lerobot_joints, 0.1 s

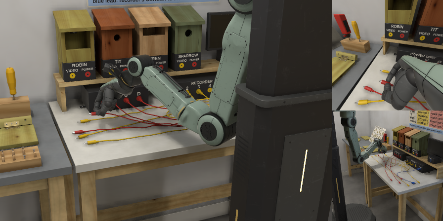R joints -27 6 111 6 -76 42, 547 313 57, -7 52 -85, 99 -4 -11, 0, tips 22 42 129, 25 66 131, 8 54 76, -14 52 68. Torso joints 615. Base. Camera -862 624 630, 86 -35 -36, -38 -93 1
{"j1.pos": -26.9, "j2.pos": 6.4, "j3.pos": 111.4, "j4.pos": 6.2, "j5.pos": -76.4, "j6.pos": 41.9, "grip.pos": 0, "thumb_x.pos": 22.1, "thumb_y.pos": 42.2, "thumb_z.pos": 128.8, "index_x.pos": 24.6, "index_y.pos": 66.5, "index_z.pos": 131.0, "middle_x.pos": 8.2, "middle_y.pos": 53.8, "middle_z.pos": 75.5, "ring_x.pos": -14.0, "ring_y.pos": 51.6, "ring_z.pos": 67.5, "t1.pos": 615.0, "forward.pos": 0.0, "left.pos": 0.0, "turn_left.pos": 0.0}

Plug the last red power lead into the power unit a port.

{"j1.pos": -26.9, "j2.pos": 6.5, "j3.pos": 111.4, "j4.pos": 6.2, "j5.pos": -76.4, "j6.pos": 41.9, "grip.pos": 0, "thumb_x.pos": 23.1, "thumb_y.pos": 47.1, "thumb_z.pos": 126.7, "index_x.pos": 25.6, "index_y.pos": 61.7, "index_z.pos": 128.3, "middle_x.pos": 8.2, "middle_y.pos": 53.8, "middle_z.pos": 75.4, "ring_x.pos": -14.0, "ring_y.pos": 51.5, "ring_z.pos": 67.9, "t1.pos": 615.0, "forward.pos": 6.3, "left.pos": 0.0, "turn_left.pos": 0.0}
